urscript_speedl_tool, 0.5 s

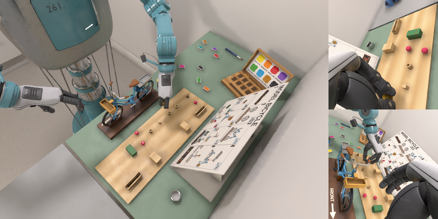R -279 503 326, 13 97 19, 98 -15 10, 74, tips 15 2 124, 24 91 126, 7 91 125. L 24 642 454, 1 100 0, -9 0 100, 5, tips 13 -33 124, 23 -50 125, 6 -56 125. Base. Camera 735, 4 84 55, 100 -5 0

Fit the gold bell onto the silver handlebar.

speedl(in_tool([0.000, 0.000, 0.000, 0.00, 0.00, 0.00]), a=5) # right
rq_move(57) # right
set_thumb([0.000, 0.000, 0.000]) # right
set_index([0.000, 0.000, 0.000]) # right
set_middle([0.000, 0.000, 0.000]) # right
speedl(in_tool([0.157, 0.007, -0.159, 0.01, -0.01, -0.22]), a=5) # left
rq_move(255) # left
set_thumb([0.002, 0.000, 0.001]) # left
set_index([0.001, -0.002, 0.001]) # left
set_middle([0.000, 0.000, 0.000]) # left
set_base([0.000, 0.000, 0.000])
